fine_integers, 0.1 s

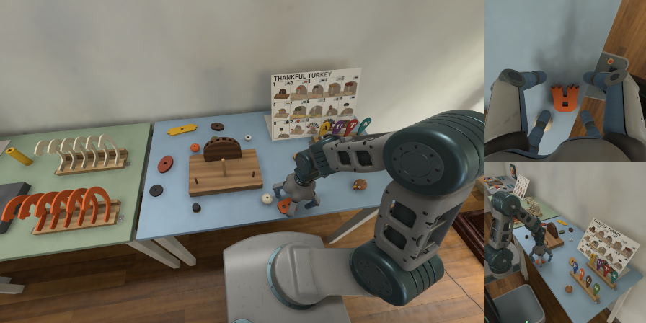R 307 -81 40, 0 0 -100, -86 51 0, 94, tips 0 -57 157, 56 0 157, 0 56 157, -56 0 157. Base. Head -7 54. Camera 12 154 742, 58 -8 -81, -13 -99 0
30737,-8132,3960,15603,-27222,-17,9415,0,-5732,15705,5580,0,15690,0,5584,15690,-5564,0,15709,0,0,0,-1305,9451

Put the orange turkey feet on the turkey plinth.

30714,-8156,3980,15572,-27248,-24,9653,0,-5790,15688,5729,0,15695,0,5732,15694,-5712,0,15714,-3,0,-1,-1303,9447
